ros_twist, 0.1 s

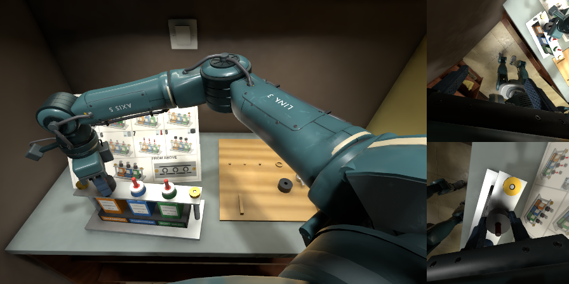R 504 -2 145, 1 0 -100, 99 -12 1, 42. L 330 253 542, 0 0 -100, 0 -100 0, 110. Base. Head -35 41. Camera 98 -48 553, 61 -43 -66, -58 -82 0

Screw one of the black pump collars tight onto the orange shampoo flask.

right_twist: {linear: {x: 0.001, y: 0.000, z: 0.000}, angular: {x: 0.03, y: 0.07, z: -0.03}}
right_gripper: {position: 0.057}
left_twist: {linear: {x: 0.000, y: 0.000, z: 0.000}, angular: {x: 0.00, y: 0.00, z: 0.00}}
left_gripper: {position: 0.110}
cmd_vel: {linear: {x: 0.000, y: 0.000}, angular: {z: 0.00}}
head: {pan: 0.00, tilt: 0.00}
